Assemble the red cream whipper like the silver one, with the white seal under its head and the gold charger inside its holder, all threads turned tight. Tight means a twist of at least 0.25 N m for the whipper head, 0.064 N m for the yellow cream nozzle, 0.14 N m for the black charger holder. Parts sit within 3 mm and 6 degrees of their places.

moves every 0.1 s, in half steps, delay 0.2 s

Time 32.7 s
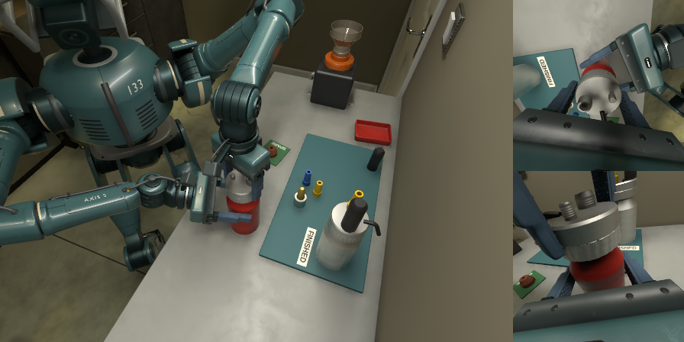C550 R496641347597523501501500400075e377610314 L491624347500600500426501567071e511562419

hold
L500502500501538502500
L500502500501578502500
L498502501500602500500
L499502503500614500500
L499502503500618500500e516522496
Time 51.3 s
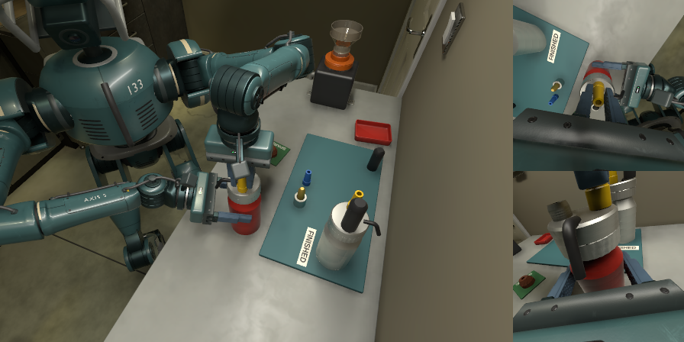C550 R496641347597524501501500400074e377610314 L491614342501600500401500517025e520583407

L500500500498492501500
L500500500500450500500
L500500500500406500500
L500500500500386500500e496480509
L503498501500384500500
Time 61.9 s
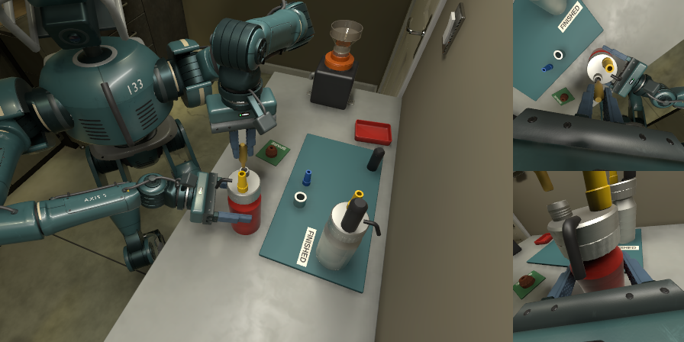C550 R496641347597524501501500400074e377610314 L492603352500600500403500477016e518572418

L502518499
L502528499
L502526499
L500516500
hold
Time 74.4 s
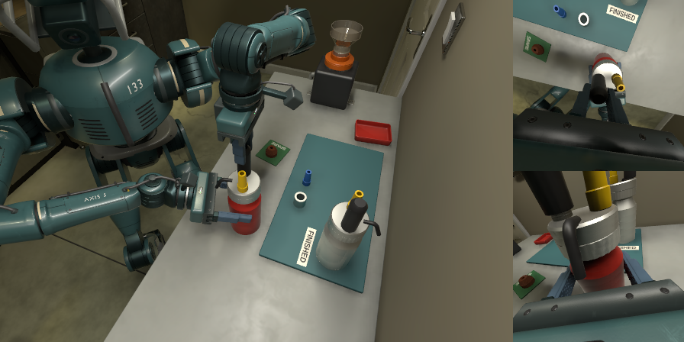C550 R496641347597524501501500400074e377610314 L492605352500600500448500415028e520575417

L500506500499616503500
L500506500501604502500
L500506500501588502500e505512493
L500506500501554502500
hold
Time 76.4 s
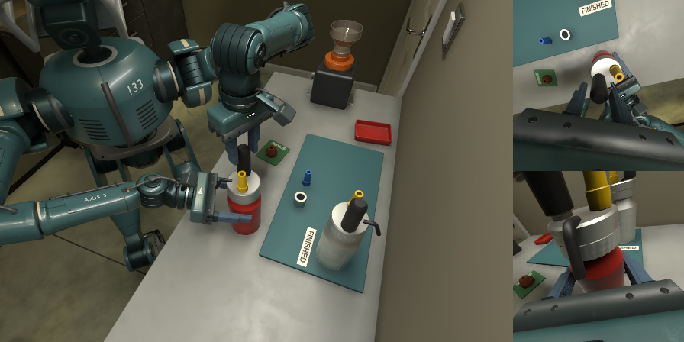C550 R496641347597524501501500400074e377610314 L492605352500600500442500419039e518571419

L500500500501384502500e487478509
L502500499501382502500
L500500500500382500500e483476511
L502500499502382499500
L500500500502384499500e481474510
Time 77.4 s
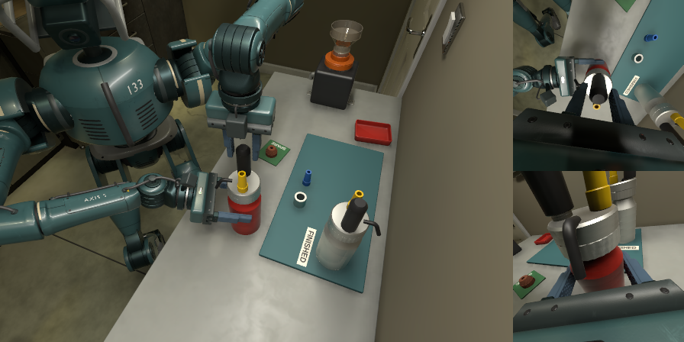C550 R496641347597524501501500400074e377610314 L492605352500600500600500503039e510560424

L500502500501382502500
L500500500501382502500e500500500
L500498500500386500500e505506497
L502502499500396500477e504504498
L500502500500436500500
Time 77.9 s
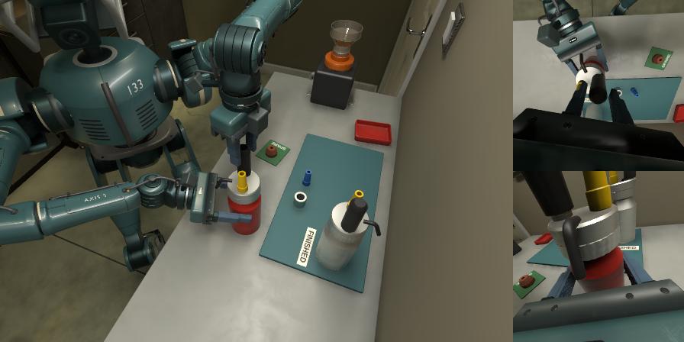C550 R496641347597524501501500400074e377610314 L492605352500600500551500586039e510560424

hold
hold
L501500502500508500500
L501500502500546500500
L500500500500588500500
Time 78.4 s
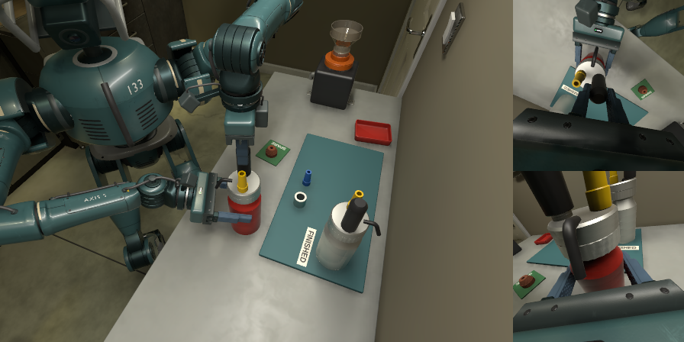C550 R496641347597524501501500400074e377610314 L492605352500600500504500600028e511560424

L500500500502610499500
L500500500500616500500e515522490
L501500502500618500500
L501500502500618500500
L500500500500616500500e513520491
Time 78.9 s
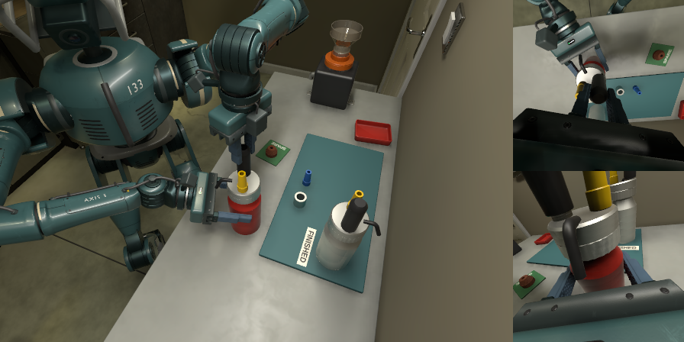C550 R496641347597524501501500400074e377610314 L492605352500600500580500560028e515567421

L500500500500618500500
L500500500500618500500
L500500500500616500500e510518493
L501500502498616501500
L500500500498618501500
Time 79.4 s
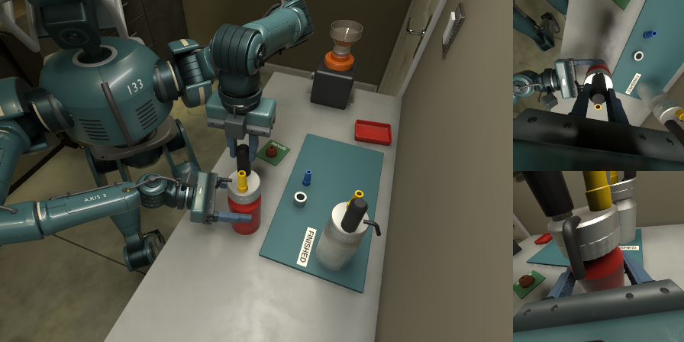C550 R496641347597524501501500400074e377610314 L492605352500600500589500454028e519572418

L502500499500618500500e503506496
L500500500500618500500e499498503
L500500500498618501500e498496505
L500500500498618501500e501500502
L500500500498618501500e502502499
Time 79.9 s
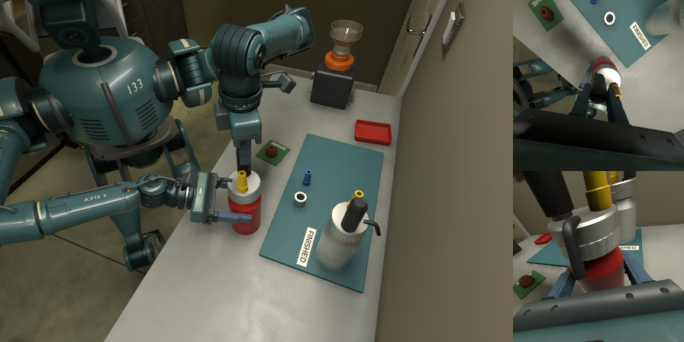C550 R496641347597524501501500400074e377610314 L492605352500600500510500400028e520574417

L500500500498618501500e500502500
L500500500498618501500
L500500500499618503500e507516492
L500500500501616502500
L500500500499604503500
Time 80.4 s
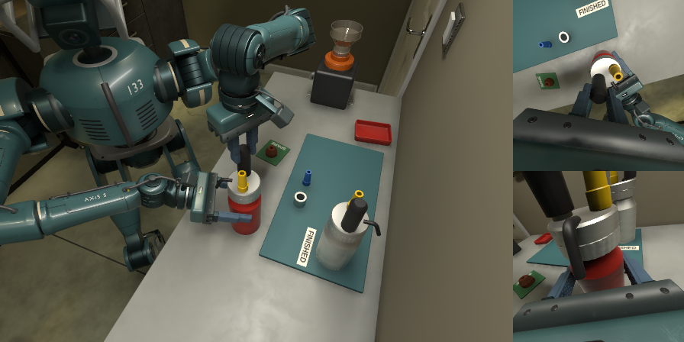C550 R496641347597524501501500400074e377610314 L492605352501600500415501448028e520575417

L500500500499564503500
hold
hold
L500500500501500502500
L500500500501500502511
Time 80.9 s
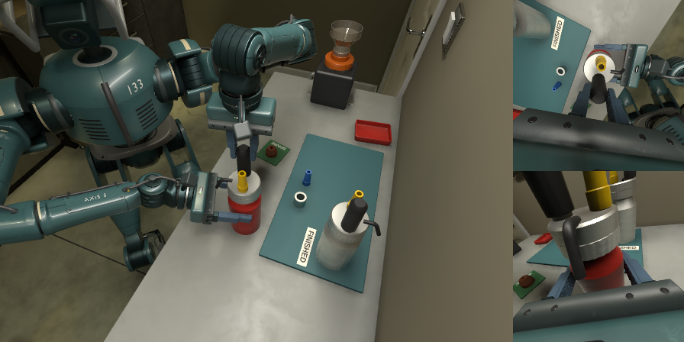C550 R496641347597524501501500400074e377610314 L492605352500600500402500517028e521579415

Le497494504
hold
L500500500500500500500
L500500500500492500500
L500500500500454500500
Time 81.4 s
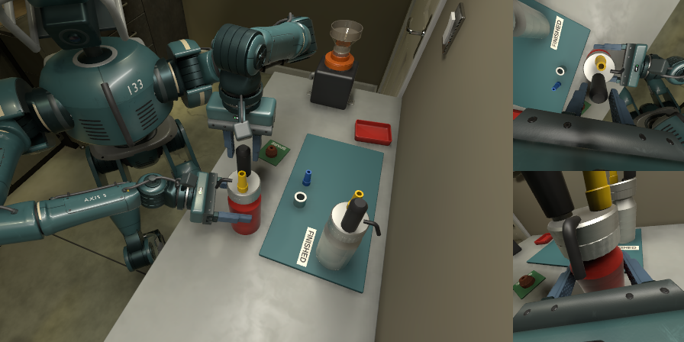C550 R496641347597524501501500400074e377610314 L492605352500600500402500518039e521578415

L502502499500412500500
L502500499500390500500e487466518
L500500500500384500500
L500498500500382500500e486470517
L502502499501382502500
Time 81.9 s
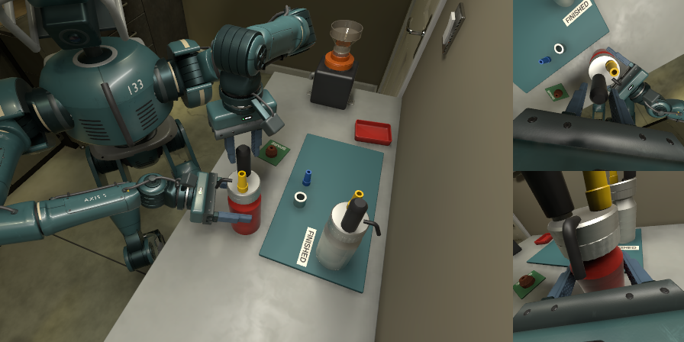C550 R496641347597524501501500400074e377610314 L492605352500600500418500443039e519573418

L500500500501382502500e488478511
L500500500500382500500
L500500500502382499500
L502500499500382500500e485476510
L502500499500382500500
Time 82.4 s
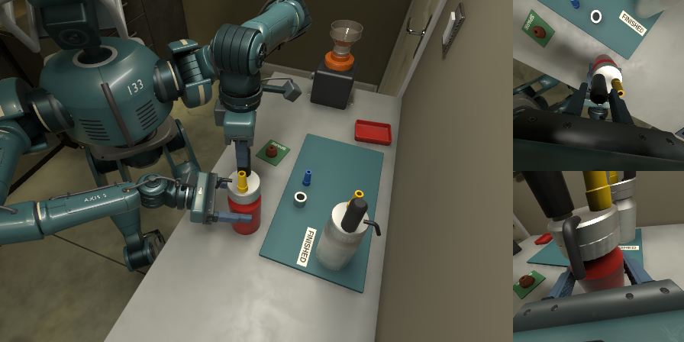C550 R496641347597524501501500400074e377610314 L492605352500600500504500400039e516568421

L500500500500384500500
L500500500500384500500
L500500500501382502500
L500500500501382502500
L500500500500382500500e495492503
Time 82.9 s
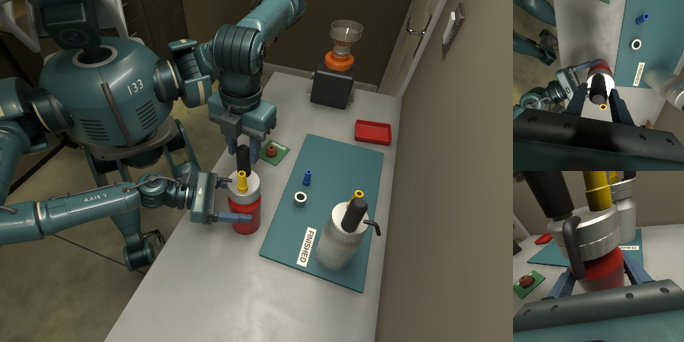C550 R496641347597524501501500400074e377610314 L492605352500600500596500471039e512561423

L502500499500382500500
L502500499500384500500e499500498
L500500500502384499500e501502497
L500500500501396502477e499500498
L500500500500436500500
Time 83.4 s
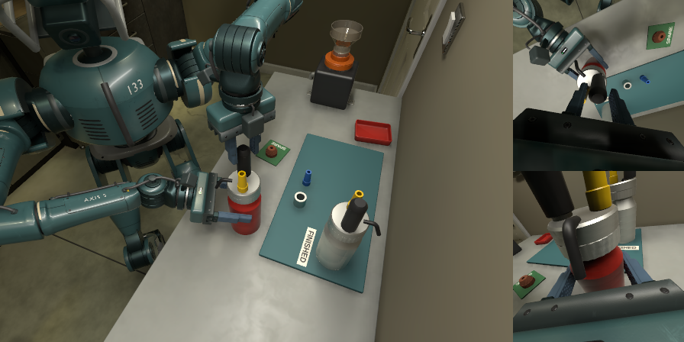C550 R496641347597524501501500400074e377610314 L492605352500600500576500565039e511560424

L500500500500478500500
hold
hold
hold
L500500500500508500500
L500500500500546500500
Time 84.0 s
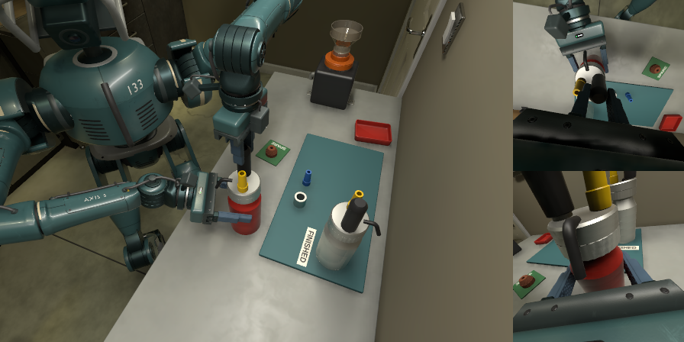C550 R496641347597524501501500400074e377610314 L492605352500600500545500589028e510560424

L500502500500590500500
L503502501500610500500
L503502501500616500500
L500502500500618500500e516522491
L500502500500616500500
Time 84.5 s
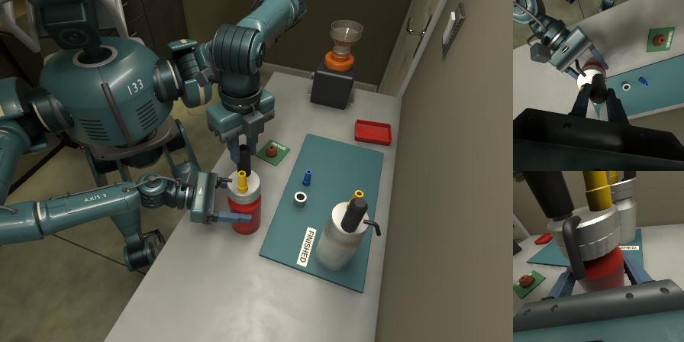C550 R496641347597524501501500400074e377610314 L492605352500600500591500541028e515566422

L500502500500618500500
L503502501500618500500e511520492
L501502502498618501500
L500502500498616501500
L500502500500618500500e508518489
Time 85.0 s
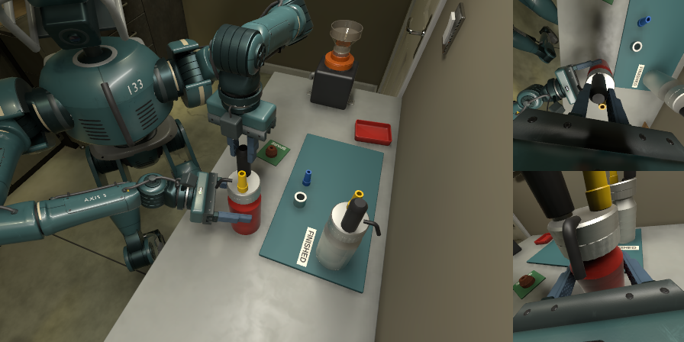C550 R496641347597524501501500400074e377610314 L492605352500600500577500436028e518571419

L500502500500618500500
L500502500500616500500e504510495
L502502499500618500500e502502499
L500502500500618500500e502504499
L500502500498618501500e501500502
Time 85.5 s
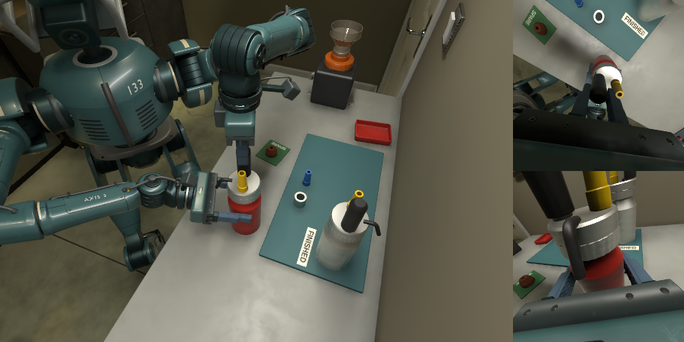C550 R496641347597524501501500400074e377610314 L492605352500600500488500401028e520575417

L500502500498620501500
L500502500500616500500e506512494
L500502500501614502500
L500502500501606502500
L500502500499566503500
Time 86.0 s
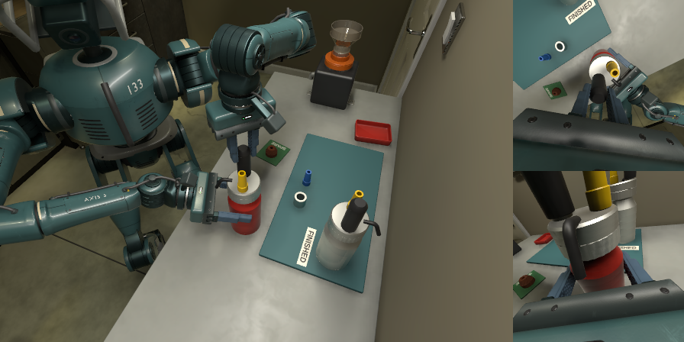C550 R496641347597524501501500400074e377610314 L492605352501600500403501478028e521577416

L500502500499522503500
hold
hold
L500502500501500502511
hold
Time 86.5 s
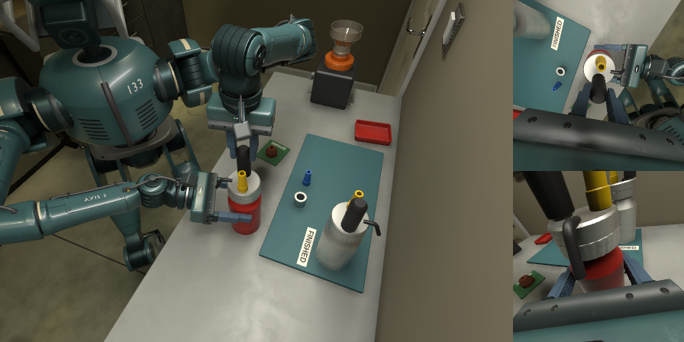C550 R496641347597524501501500400074e377610314 L492605352500600500402500517028e521579415

hold
hold
L500498500500476500500e497490506
L500500500500430500500
L502500499500398500500
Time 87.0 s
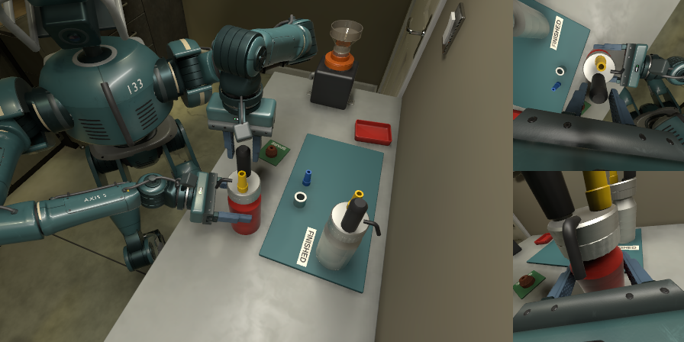C550 R496641347597524501501500400074e377610314 L492605352500600500401500510039e521578415

L502500499500386500500e492480511
L500500500500384500500
L500500500500384500500e491478512
L500500500503382501500
L500500500500384500500
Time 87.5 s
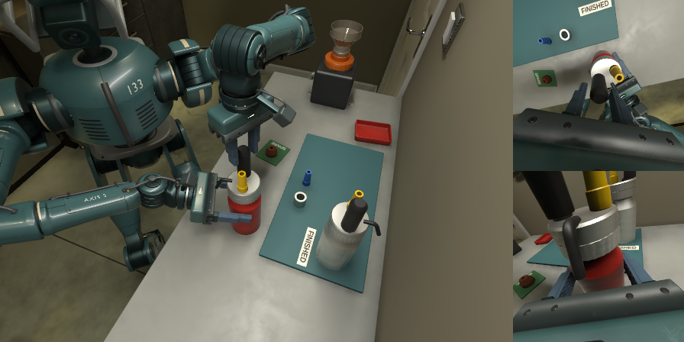C550 R496641347597524501501500400074e377610314 L492606352500600500442500419039e519573418

L502500499500384500500e488478511
L502500499500382500500
L500498500500382500500
L500500500500382500500e487476509
L500500500501382502500
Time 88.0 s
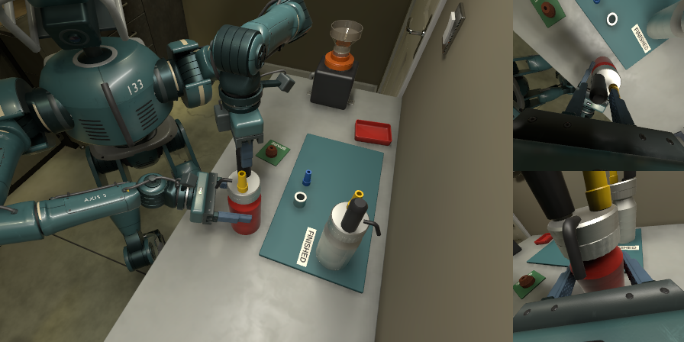C550 R496641347597524501501500400074e377610314 L492605352500600500547500412039e516568421

L500500500500382500500e482476509
L502500499500382500500
L502500499500384500500e479474511
L502500499501384502500e487484505
L500500500501384502500e498496501
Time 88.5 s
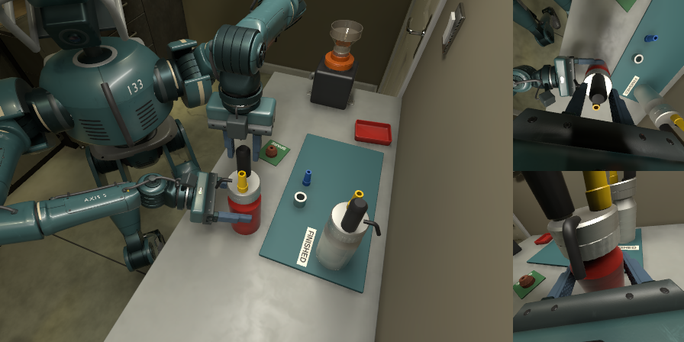C550 R496641347597524501501500400074e377610314 L492605352500600500600500504039e511561424

L500502500500384500500e500500500
L500500500502386499500e502502499
L500500500500414500477
L502500499500458500500
hold
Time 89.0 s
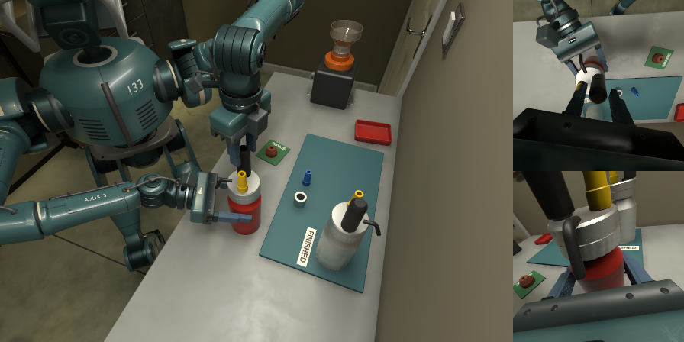C550 R496641347597524501501500400074e377610314 L492605352500600500549500587035e511560424

hold
hold
hold
L500500500500522500500
L500500500500558500500
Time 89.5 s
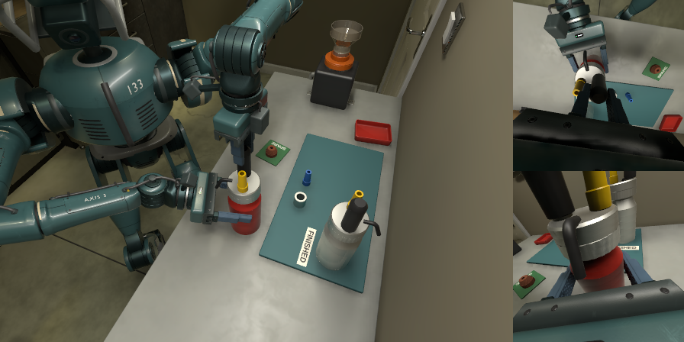C550 R496641347597524501501500400074e377610314 L492605352500600500545500589028e511560424

L500500500500588500500
L501500502500606500500
L501500502500616500500
L501500502500616500500e515522490
L500502500500618500500
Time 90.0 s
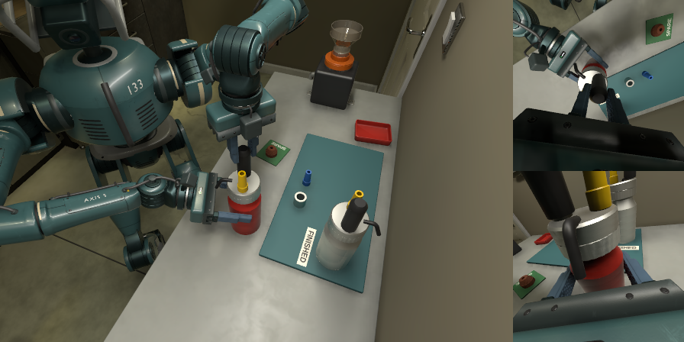C550 R496641347597524501501500400074e377610314 L492605352500600500596500527028e515566422

L500502500500618500500
L502502499500618500500e511520492
L500502500498618501500
L500502500498618501500
L500502500500618500500e507518492
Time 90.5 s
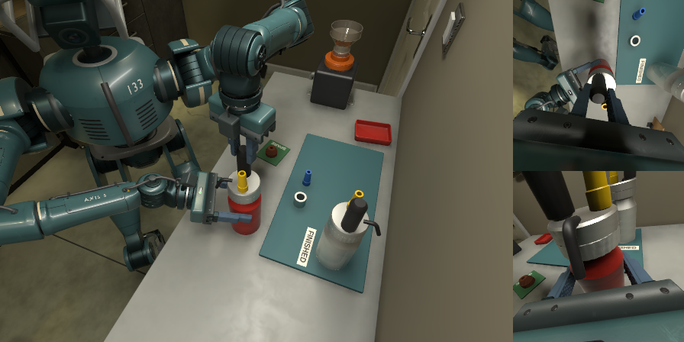C550 R496641347597524501501500400074e377610314 L492605352500600500574500433028e518571419

L500502500500616500500
L500502500498616501500e502504499
L502502499498618501500
L500502500498620501500e501500502
L502502499498618501500e499496503
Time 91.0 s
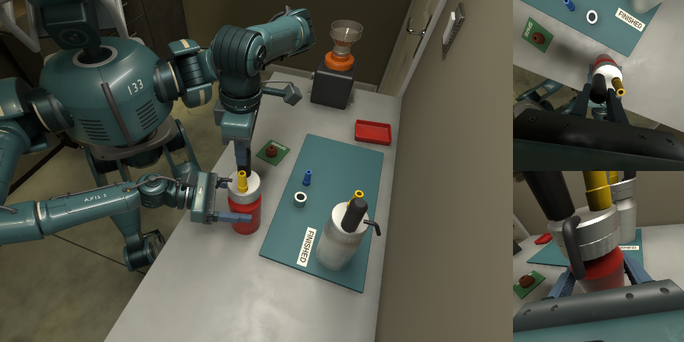C550 R496641347597524501501500400074e377610314 L492606352500600500462500407028e520575417

L500502500498618501500e501500502
L500502500498610501500e500500500
L500500500500594500500
L500500500498578501500
L500500500498566501500e503506496
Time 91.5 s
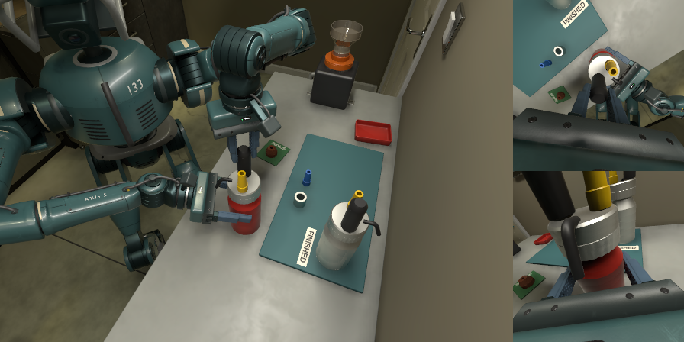C550 R496641347597523500500500400074e377610314 L492606352500600500401501484028e520575417

L500500500500544500500
L500500500500522500500
hold
hold
L499500498501502502511
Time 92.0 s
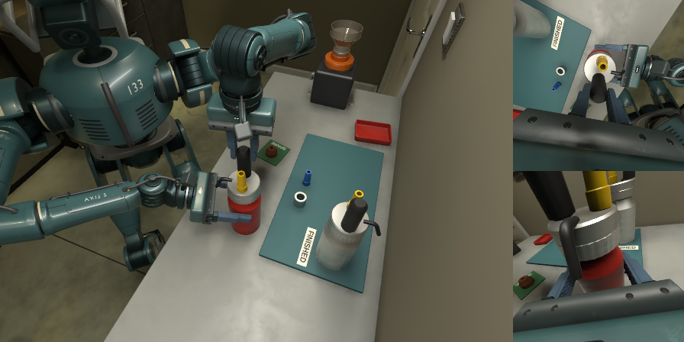C550 R496641347597524500500500400074e377610314 L492606352500600500401500517028e521577417

hold
hold
L501502502500500500500
hold
L502500499
